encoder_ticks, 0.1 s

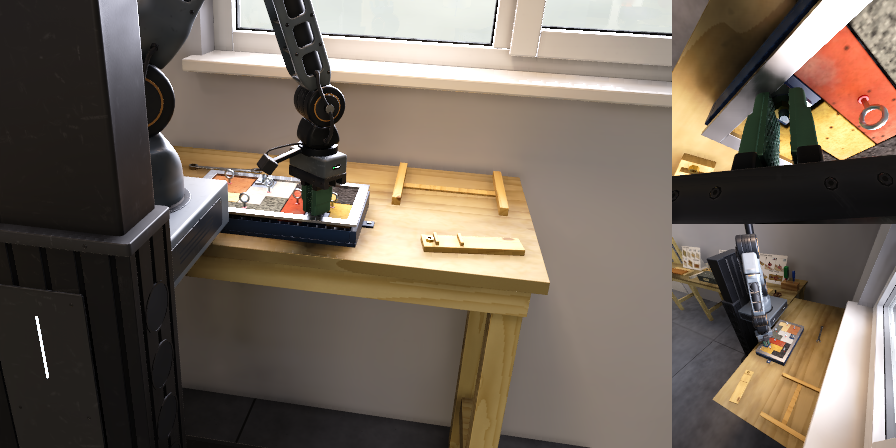R joints 55 23 137 1 20 160, 236 -251 60, 1 0 -100, 60 80 1, 12. Torso joints 515. Base. Camera -794 -443 497, 90 14 -41, 17 -99 4
2677,2313,3605,2063,2270,3874,12,515,0,0,2048

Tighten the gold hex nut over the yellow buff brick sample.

2677,2313,3605,2063,2270,3851,27,515,0,0,2048
